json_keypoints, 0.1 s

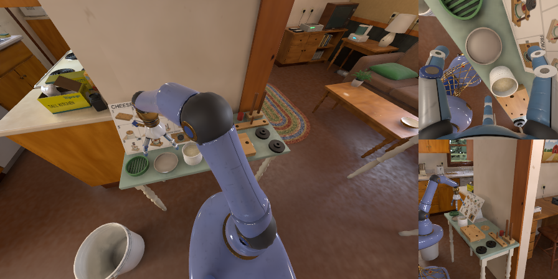R 466 306 177, 5 3 -100, 60 -80 0, 142, tips 0 -82 147, 71 41 147, -71 41 147. Base. Camera 16 139 717, 63 -10 -77, -16 -99 0
{"arm": {"points": [459.8, 301.5, 296.9, 417.9, 370.6, 176.8, 514.7, 240.6, 177.5], "thumb": [0.0, -81.9, 146.6], "index": [70.8, 40.9, 146.7], "middle": [-70.9, 41.0, 146.6]}, "base": [0.0, 0.0, 0.000]}

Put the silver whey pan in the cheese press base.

{"arm": {"points": [467.7, 307.3, 244.8, 422.2, 373.8, 124.5, 519.0, 243.9, 125.2], "thumb": [0.0, -81.8, 146.7], "index": [70.7, 40.8, 146.8], "middle": [-70.7, 40.8, 146.8]}}
